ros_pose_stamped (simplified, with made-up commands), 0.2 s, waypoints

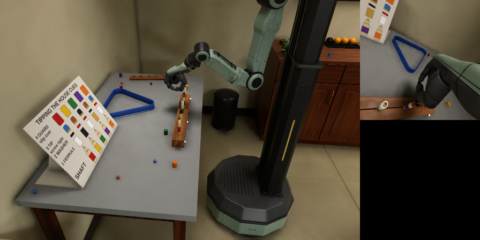R 505 104 135, 5 -2 -100, 91 -40 5, 0, tips 22 41 129, 25 67 131, 8 54 78, -13 51 69. Base. Camera 345 1323 767, 9 -83 -55, -99 -11 1
pose: {position: {x: 0.5053, y: 0.1043, z: 0.1349}, orientation: {x: 0.837, y: 0.546, z: 0.014, w: 0.021}}
gripper: {position: 0.0000}
thumb: {thumb_x: 0.0220, thumb_y: 0.0412, thumb_z: 0.1287}
index: {index_x: 0.0246, index_y: 0.0667, index_z: 0.1306}
middle: {middle_x: 0.0079, middle_y: 0.0537, middle_z: 0.0780}
ring: {ring_x: -0.0133, ring_y: 0.0506, ring_z: 0.0691}
base: {forward: 0.0000, left: 0.0000, turn_left: 0.000}

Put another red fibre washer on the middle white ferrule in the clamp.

pose: {position: {x: 0.4787, y: 0.1468, z: 0.1389}, orientation: {x: 0.825, y: 0.565, z: 0.012, w: 0.017}}
gripper: {position: 0.0006}
thumb: {thumb_x: 0.0222, thumb_y: 0.0454, thumb_z: 0.1266}
index: {index_x: 0.0248, index_y: 0.0626, index_z: 0.1285}
middle: {middle_x: 0.0078, middle_y: 0.0533, middle_z: 0.0783}
ring: {ring_x: -0.0132, ring_y: 0.0502, ring_z: 0.0698}
